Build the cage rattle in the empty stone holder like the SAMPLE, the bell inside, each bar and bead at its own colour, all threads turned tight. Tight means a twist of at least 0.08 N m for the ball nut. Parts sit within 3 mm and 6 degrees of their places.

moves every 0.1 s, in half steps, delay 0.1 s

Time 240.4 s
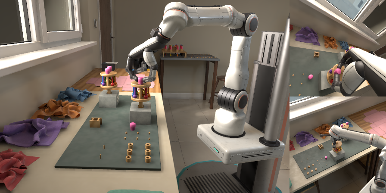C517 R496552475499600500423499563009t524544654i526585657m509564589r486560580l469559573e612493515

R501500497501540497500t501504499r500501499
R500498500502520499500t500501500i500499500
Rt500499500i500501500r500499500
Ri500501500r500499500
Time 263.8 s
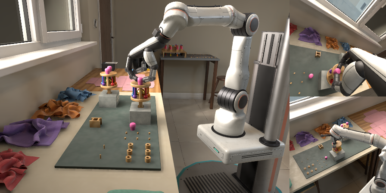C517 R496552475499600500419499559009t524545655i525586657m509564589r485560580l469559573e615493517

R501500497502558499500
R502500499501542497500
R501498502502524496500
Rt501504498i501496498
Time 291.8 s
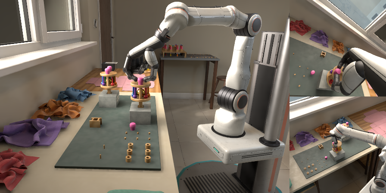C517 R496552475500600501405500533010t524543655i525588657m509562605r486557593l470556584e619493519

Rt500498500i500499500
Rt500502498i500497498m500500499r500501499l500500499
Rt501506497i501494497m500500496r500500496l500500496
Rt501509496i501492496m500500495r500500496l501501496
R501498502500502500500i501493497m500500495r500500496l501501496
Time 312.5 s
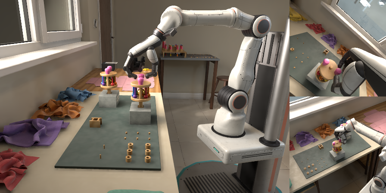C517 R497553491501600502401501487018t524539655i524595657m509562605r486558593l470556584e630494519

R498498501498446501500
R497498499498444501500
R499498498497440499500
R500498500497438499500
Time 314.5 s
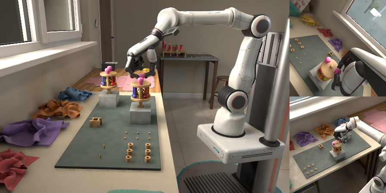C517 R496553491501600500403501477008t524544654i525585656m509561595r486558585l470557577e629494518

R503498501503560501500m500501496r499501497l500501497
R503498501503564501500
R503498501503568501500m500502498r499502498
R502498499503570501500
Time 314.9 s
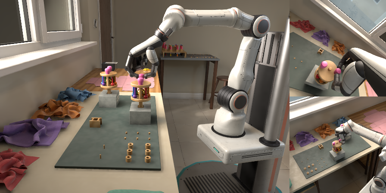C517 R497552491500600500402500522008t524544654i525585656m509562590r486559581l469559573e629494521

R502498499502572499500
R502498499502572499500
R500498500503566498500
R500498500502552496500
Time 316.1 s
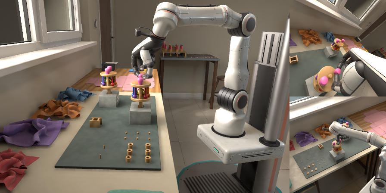C517 R497552491500600501446500584011t524543655i525587657m509564589r485561580l469559573e610493514

R499498503500416500500t500496500i499506500m500499505r500498503l501498503
R499496503498414501500i499506500m500499508r500499505l500499505
R499498503497418502500t500499500m500500508r500499505l501496506
R501498502497426502500m499500508r500498508l501498507
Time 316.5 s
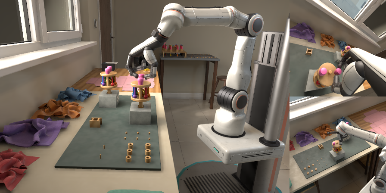C517 R497553491502600502411501546018t524539654i524593656m509563594r485559583l469558576e622493520

R500498500498438504500m499499507l501499506
R498498501498442504500m500499506r500499506
R498498501497444502500m500500503l501500502
R498496501497444502500r500500502
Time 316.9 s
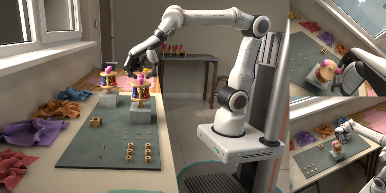C517 R497553491501600502400501497018t524539654i524595656m509562604r486557591l469555583e629494520

R498496501497442502500
R498498501498442501500
R498500501498442501500
R497498499497440499500
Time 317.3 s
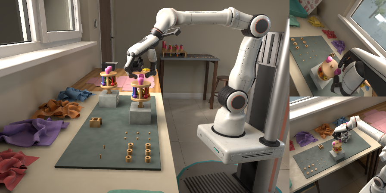C517 R496552491500600502410501457018t524539654i524595656m509562605r486557593l470555584e627494517

R497498499497436499500
R499500498497440499500t500503500i500497500
R500500500497464499500t500505500i500495500
hold
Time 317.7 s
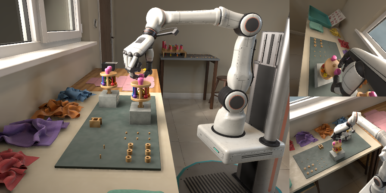C517 R496553491499600502438501421017t524539654i524594656m509562605r486557593l470555584e616493515

R501500502499502498500i500495500
Rt500501500i500495500
R503498501499504498500t500501500i501495500
R503498501499508498500t500498500i501495500
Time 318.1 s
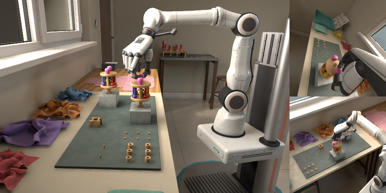C517 R496553491499600501442500419010t524544654i525589657m509562605r486557593l470555584e615493516

R501498502500524500500t500500499i500498499
R501500502500542500500t501503499i500497498m500500497r500501497l500501498
R503498501501554502500t501506498i500497498m500500495r500500496l501501496
R503498501501558502500r500500496
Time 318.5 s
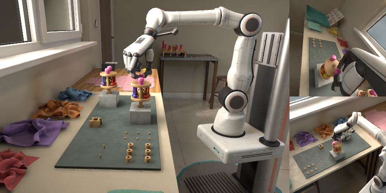C517 R496553491500600501428501430010t524543654i525586656m509562604r486557592l470556584e619493515

R503498501501560502500t501506498i501496498m500500495r500500496l501501496
R504498502501560502500m500500496r500501496l501501497
R503498501501558502500t501505499i501495499m500500496r500501496l501501497
R503498501501556502500m500500496r500501496l500501497
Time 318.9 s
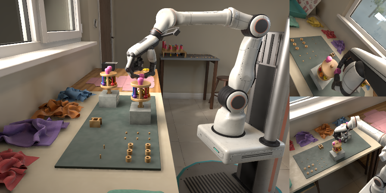C517 R496553491501600501405501468008t524545654i525586656m509562597r486557587l470557578e628494517

R503498501503556501500m500500496r500501496l500501497
R503498501503560501500m500500496r500501496l500501497
R502500499503566501500m500501496l500501497
R502498499503570501500r499502498
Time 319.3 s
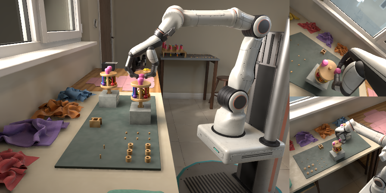C517 R497552491500600500401500510008t524545654i525586657m509562592r486559582l470558574e630495520

R502498499502572499500
R502498499502572499500
R502498499502572499500
R500498500503562498500
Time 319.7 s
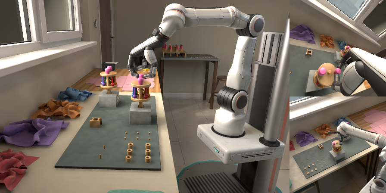C517 R497552491499600500419500559008t524544655i525585657m509563590r486560580l469559573e621493520

R500500500502550496500
R502500499501532497500t500503499i500498499
Rt500500501i500499500
Rt500499500i500501500
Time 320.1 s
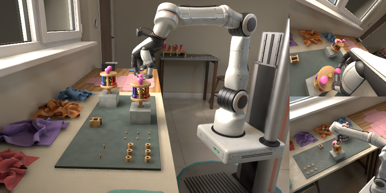C517 R497552491500600500446500584008t524544655i525586657m509563590r486560580l469559572e611493515

Rt500498500i500502500
Rt501498499i500502499
Rt501497500i500503500
Rt500495500i499507500m500499506r500499502l501498503
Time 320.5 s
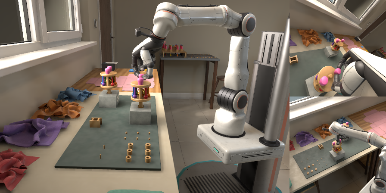C517 R497552491500600501447500585012t524542655i525588657m509563590r486560580l469559572e610493514

Rt500497500m500499508r500497509l501496505
Rm500500509r500498508l500499506
R499498503500492500500m500500509r500499504l500499504
R499498503500458500500m500500507r500500503l501500502
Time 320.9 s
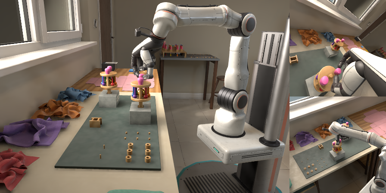C517 R497552491500600501447500585019t524538655i524594657m509562598r486557587l469556578e610493514

R498498504500422500500r500500503l501500502
R499496503498410501500m500500502r500500503l501500502
R499496503499418503500r500500503l500500502
R499496503498424504500r500500503l500500502
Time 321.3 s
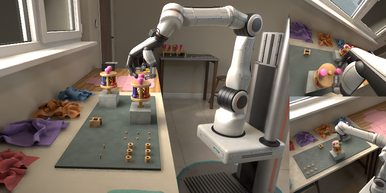C517 R497553491502600502414501552019t524538655i524595657m509562605r486557591l469556581e621493520

R500498500497432502500l500500503
R498496501497440502500l501500502
R498498501497442502500
R499498503497442502500
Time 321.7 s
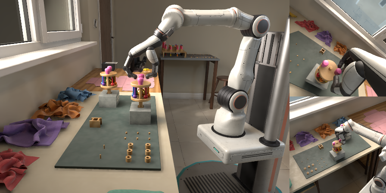C517 R497553491501600502400501502019t524538655i524595657m509562605r486557594l469556584e629494520

R498496501497444502500l500499501
R498496501497444502500
R497498499497444502500
R499498498498442501500
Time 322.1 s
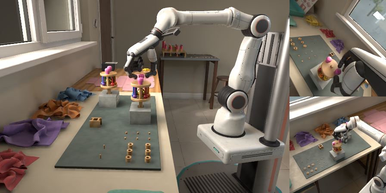C517 R496552491500600502408501461019t524538655i524595657m509562605r486557594l469555585e627494517

R499498498498438501500
R500500500497438499500i500499500
R498500501497454499500t500505500i500494500
R498498501499480498500
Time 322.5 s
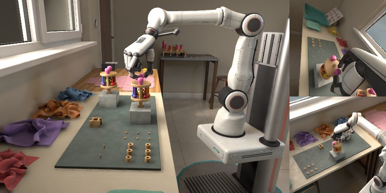C517 R496553491499600502434500425019t524538655i524595657m509562605r486557594l469555585e618493515

Ri501494500
R503500501499504498500t500502500i501494499
Ri501494500
R500498500500504500500t500498500i500499500
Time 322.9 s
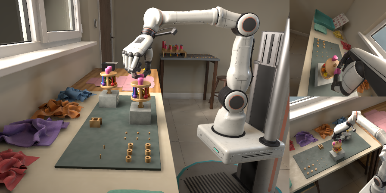C517 R496553491499600501441500419010t524543655i525587657m509562605r486557594l469555585e615493516

R501500502500516500500t500500499i500498499m500500499r500500499l501501499
R501500502500536500500t500504498i500496497m500500496r500500496l501501496
R504498502500550500500m500499495
R503498501500558500500t501506498i501494498m500500495r500500496l501501496
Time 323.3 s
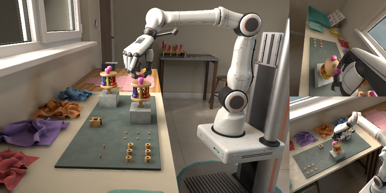C517 R496553491500600501430501428010t524543654i525585656m509562604r486557592l470556583e619493516

R504498502501560502500m500500495r500500496l501501496
R504498502501558502500m500500496r500500496
R503498501501558502500i501495498m500500496r500501496l500501497
R503498501501558502500m500500496r500501496l500501497
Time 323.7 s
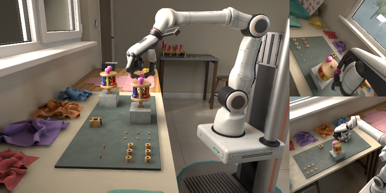C517 R496553491501600501407501464008t524543654i525585657m509561597r486557587l470557578e628494517

R503498501503556501500m500500496r500501496l500501497
R503498501503558501500m500501496r499501496l500501497
R503498501503564501500
R503498501503568501500m500502498r499502498l500501498
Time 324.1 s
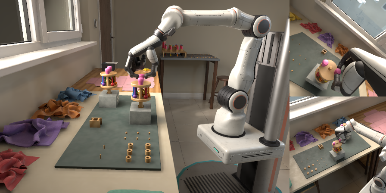C517 R497552491500600500400500507009t524544654i525585656m509562592r486558582l469558574e630495520

R502498499503570501500
R502498499502570499500
R502498499502572499500
R502498499502570499500
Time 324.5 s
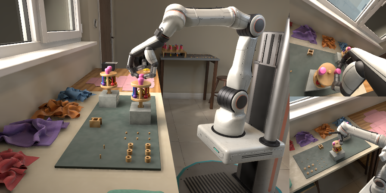C517 R497552491500600500416500555009t524544654i525585657m509564590r485560580l469560572e622493520

R502498499502556499500
R502498499502540496500
R501498502502522496500
Rt501504499i501496499r500501499
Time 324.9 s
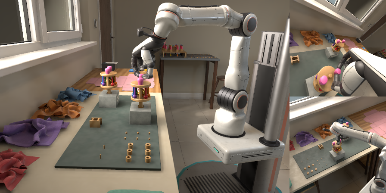C517 R497552491499600501446499584010t524544654i525585657m509564590r485560580l469560572e611493515

R501498502499498498500t500501500i500499500r500500499
R502498499499496498500t500499500i500501500r500499500
R503498501500496500500t500499500r500500501
R501500502500488500500t500498499i500502499
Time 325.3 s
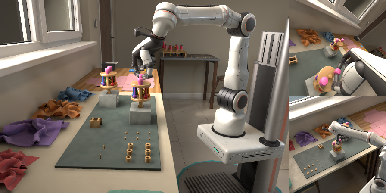C517 R497552491501600501448500585011t524543655i525586657m509564590r486560580l469560572e610493514

R499500503500452500500t500497500i500502500
R498500504500420500500t500494500i499508500m500499503r500499502l500499502
R499496503498412501500t500497500m500499508r500498506l501498505
R501496502497418502500t500499500m500498510l502496506
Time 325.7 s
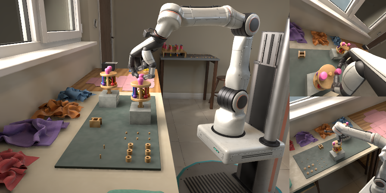C517 R497553491502600502423500564017t524539654i525590657m509563590r486560581l469559573e618493518

R501496502497424502500t500501500m500499510l501498507
R499496503498434504500m500500507r500497505
R498498501498440504500r500498505l500500505
R498498501497444502500m500500502l501500503
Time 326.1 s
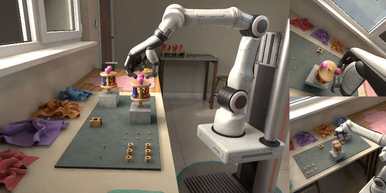C517 R497552491501600502401501512019t524538654i524595657m509562603r486557588l469556581e628494520

R498498501497444502500r500501502
R498498501497444502500r500501502l501500501
R498498501498444501500r500501502
R498498501498442501500
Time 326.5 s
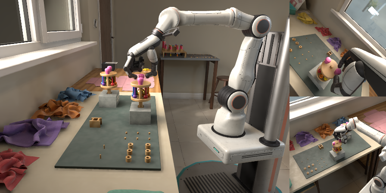C517 R497552491500600502404501470019t524538654i524595657m509562605r486557592l470556584e629494518

R500498500497440499500
R497498499497438499500
R497500499497440499500i500499499
R500500500497456499500t500505501i500495500
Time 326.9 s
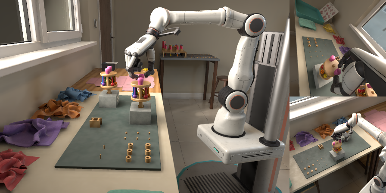C517 R496552491499600502426501432019t524538654i524595657m509562605r486557593l470556584e621493516

Rt500505500
Rt500504500i500495500
Rt500502500i501495500
R501500502499502498500i501495500
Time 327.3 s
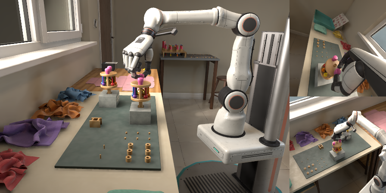C517 R496552491499600501441500419012t524543655i525590657m509562605r486557593l470556584e615493516

R500500500500504500500t500499500i501495500
R500500500500516500500t500500499i500499499
R501500502500536500500t500503498i500498498m500500497r500500497l500500497
R504500502500552500500t501505498i500497498m500499495r500500496l501500496
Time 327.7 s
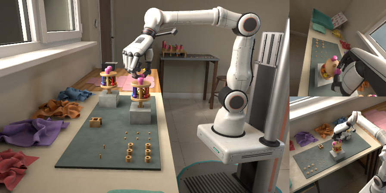C517 R496553491499600501437500423010t524542655i525586657m509562605r486557593l470556584e616493515

R504498502500558500500r500500496
R504498502501558502500t501505499i501495499m500500495r500500496l501501496
R503498501501558502500m500500495r500500496
R503498501501558502500t501505499m500500496r500501496l500501497
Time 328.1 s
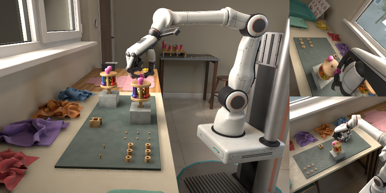C517 R496553491501600501411501454008t524544654i525585656m509561599r486557588l470556580e626494516

R503498501503558501500m500500496r500501496l500501497
R503498501503558501500m500500496r500501496l500501497
R503498501503560501500m500501496r499501496l500501497
R503500501503562501500
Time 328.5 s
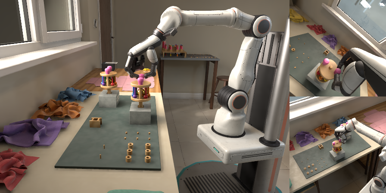C517 R497552491500600500400500496008t524544654i526585657m509561593r486558583l470558575e630495520

R502498499503568501500m500502498r499502498l500501498
R502498499502570499500
R502498499502570499500
R502498499502570499500m500501499r500502499
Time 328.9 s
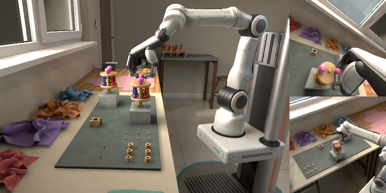C517 R497552491500600500410500544009t524544654i526585657m509563590r486559580l469559573e625494521

R502498499502570499500
R502500499503556498500
R502500499502540496500t501503499i500497499
R500498500501518497500t500501500i500499500
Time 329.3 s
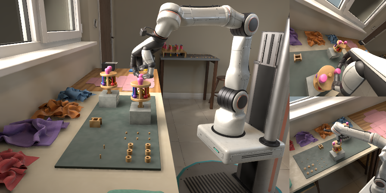C517 R497552491499600500441499581009t524544654i526585657m509564589r486561580l469559572e613493516

Rt500499500i500501500r500499500
Rt500499500i500501500
Rt500498500i500502500
Rt500497500i500503500
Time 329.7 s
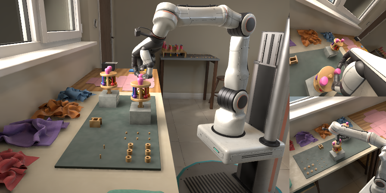C517 R497552491500600501448499585011t524543655i525587657m509564589r486560580l469559572e610493514

Rt500494499i499508499m500499503r500499502l500499502
Rt500496500i499506499m500498509r500498506l501498505
Rt500499500m500497511r500499505l500499504
R501500502500490500500m499499510r500499509l501498507
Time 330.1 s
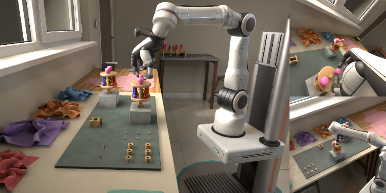C517 R497552491500600501448499585019t524538654i524594656m509562596r486558584l469557576e610493514

R499500503500454500500m499500506
R501498504500420500500m500501504r500499506l501499505
R501496504498410501500
R501496502498418501500r500500502l500500502
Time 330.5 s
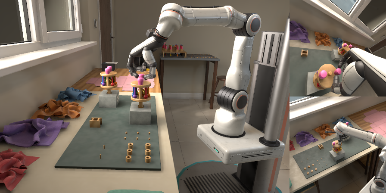C517 R497553491502600502419500558018t524539654i524594656m509562604r486557592l470556583e618493518

R501498502497424502500m500500501
R499498503498432504500
R498496501498440504500
R498496501497442502500
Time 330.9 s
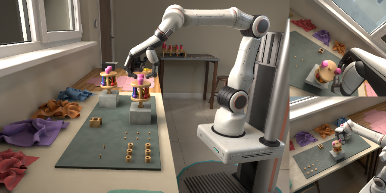C517 R497553491501600502400501507018t524539654i524594656m509562605r486557594l469556584e628494520

R498498501497442502500
R498498501497442502500
R498498501498444501500
R498498501498442501500
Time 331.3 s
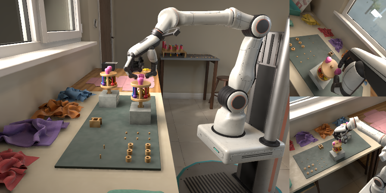C517 R497553491500600502406501465018t524539654i524594656m509562605r486557594l469556584e629494518

R500498500497440499500
R497498499497438499500
R497498499497438499500t500501500i500499500
R500500500497456499500t500505500i500495500
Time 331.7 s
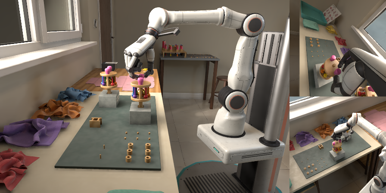C517 R496552491499600502431501428018t524539654i524594656m509562605r486557594l469556584e621493516

hold
Ri501495500
R501498502499504498500i501495500
Rt500502500i500495500
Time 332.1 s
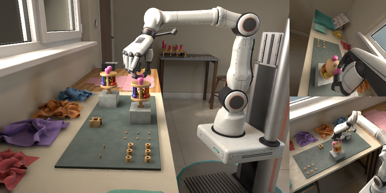C517 R496553491499600501441500419011t524543655i525589657m509562605r486557594l469556584e615493516

R500500500500504500500t500502500i500495500
R501500502500518500500t500499499i500499499
R501500502500538500500t501502499i501497498m500500498r500500498l501500499
R503500501500552500500t501504498i501496497m500499495r500500496l501501496
